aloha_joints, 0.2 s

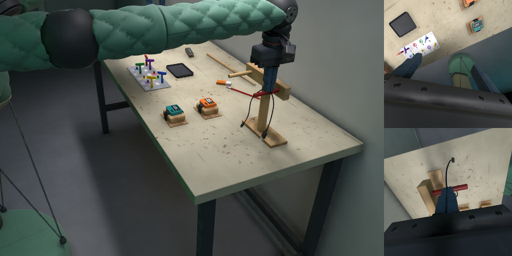R joints 98 -3 -98 43 -78 89 -83, 989 165 213, 0 1 -100, -78 -63 0, 1. L joints 130 73 -111 123 108 -98 49, 585 406 337, 0 0 -100, 0 -100 0, 110. Torso joints 604. Camera 995 -761 643, -20 82 -53, 97 24 2
[2.268, 1.274, -1.935, 2.147, 1.892, -1.718, 0.860, 1.00, 1.712, -0.057, -1.716, 0.753, -1.364, 1.555, -1.454, 0.01, 0.604]

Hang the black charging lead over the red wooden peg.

[2.267, 1.273, -1.935, 2.147, 1.892, -1.718, 0.860, 1.00, 1.712, -0.062, -1.716, 0.745, -1.363, 1.557, -1.458, 0.20, 0.604]
